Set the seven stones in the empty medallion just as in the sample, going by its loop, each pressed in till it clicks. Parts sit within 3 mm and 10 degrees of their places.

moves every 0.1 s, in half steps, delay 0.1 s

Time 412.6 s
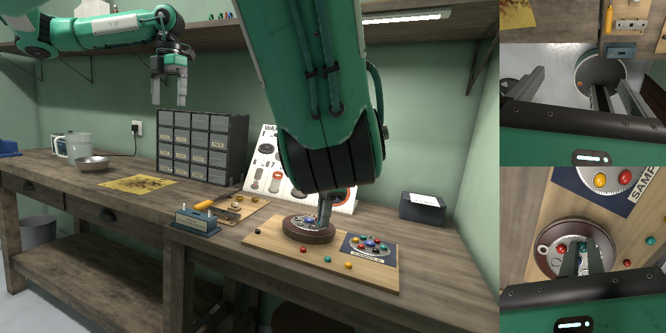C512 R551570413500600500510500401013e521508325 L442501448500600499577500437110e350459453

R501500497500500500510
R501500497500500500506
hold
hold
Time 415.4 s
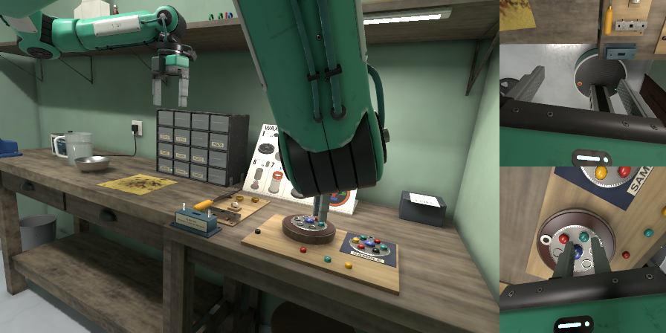C512 R545565413500600500513500401025e520509323 L442501449500600499577500437110e350459453

R405494494500474500500
R404498497500470500500
R408502499501470502500
R410512498499470503500
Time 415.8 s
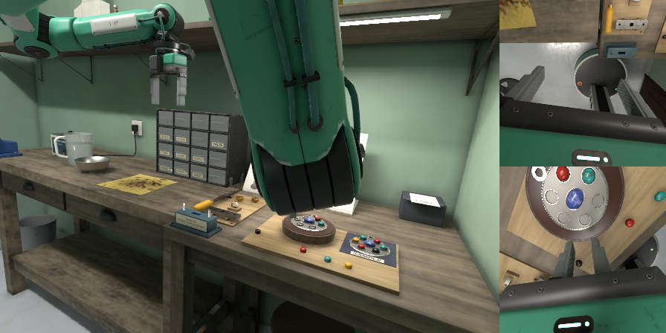C512 R524565412500600501533500406025e513513320 L442501448500600499577500437110e350459453

R416524496498470501500
R440534497500476500500
R469538497500482500500
R488526496500490500500
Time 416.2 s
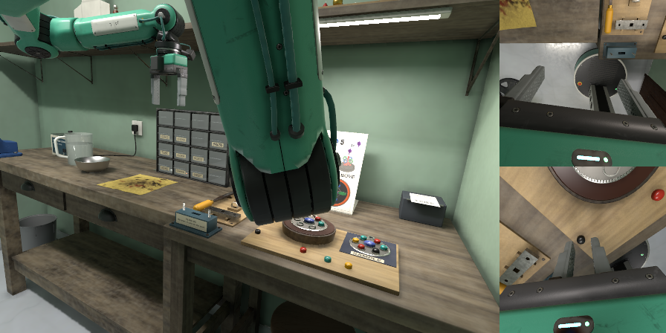C512 R511571412500600500550500413025e508515319 L442501448500600499577500437110e350459453

hold
hold
hold
R502510499
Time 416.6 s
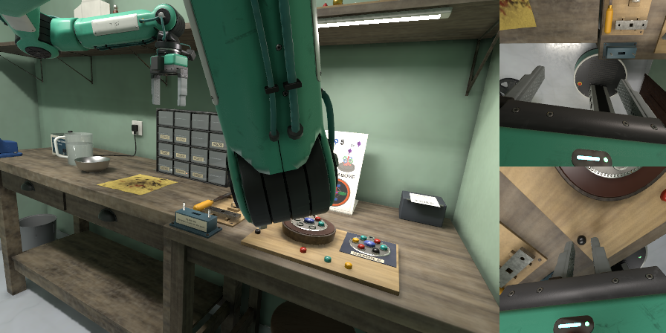C512 R511573412500600500551500414025e508515319 L442501448500600499577500437110e350459453

R503520501
R501522502
R500516500
R501508497
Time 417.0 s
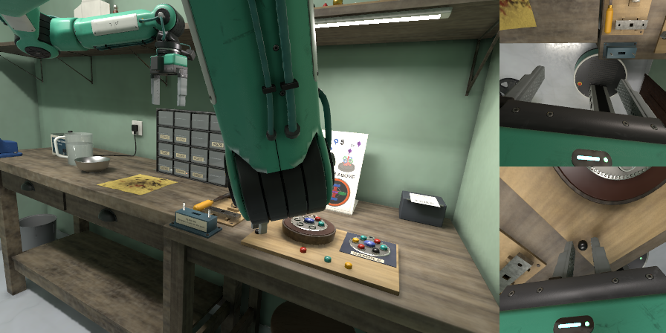C512 R511577413500600500551500414025e507515320 L442501448500600499577500437110e350459453

R501502497
hold
R499498498501498502475
hold
